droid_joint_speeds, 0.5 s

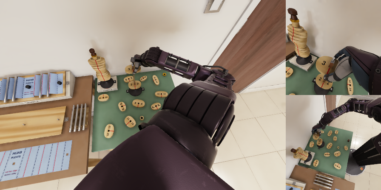R joints -18 58 11 120 35 -60 73, 430 -361 236, 27 33 -91, 76 -64 -1, 36, tips 13 7 105, 12 72 106, 5 38 52, -9 36 47, -18 35 43. Torso joints 767. Base. Head -49 61. Camera 92 -54 731, 32 -37 -87, -76 -65 0

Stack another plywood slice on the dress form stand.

[0.10, -0.32, -0.34, -0.50, -0.31, 0.47, -0.14, 0.75, 0.000, 0.000, 0.000, 0.000, 0.000, 0.000, 0.000, 0.000, 0.000, 0.000, 0.000, 0.000, 0.000, 0.000, 0.000, -0.002, 0.000, 0.000, 0.000, 0.00, 0.00]
